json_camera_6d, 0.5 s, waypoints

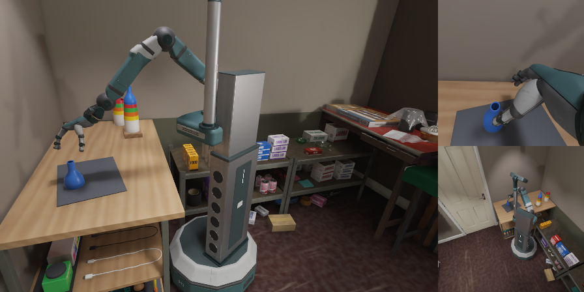R -607 6 990, -12 99 -11, -99 -11 9, 90, tips 15 -6 124, 21 99 126, 4 100 125. Base. Camera 1403, 6 -92 -40
{"arm": {"position": [-0.607, 0.006, 0.990], "rotation": [-0.074, -0.118, -0.990, -0.990, -0.110, 0.087], "gripper": 0.090, "thumb": [0.015, -0.006, 0.124], "index": [0.021, 0.099, 0.126], "middle": [0.004, 0.100, 0.125]}, "base": [0.000, 0.000, 0.000]}

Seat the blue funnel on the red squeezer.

{"arm": {"position": [-0.598, 0.030, 0.973], "rotation": [-0.070, -0.121, -0.990, -0.991, -0.107, 0.083], "gripper": 0.090, "thumb": [0.015, -0.005, 0.125], "index": [0.021, 0.099, 0.126], "middle": [0.004, 0.100, 0.125]}, "base": [0.000, 0.000, 0.000]}
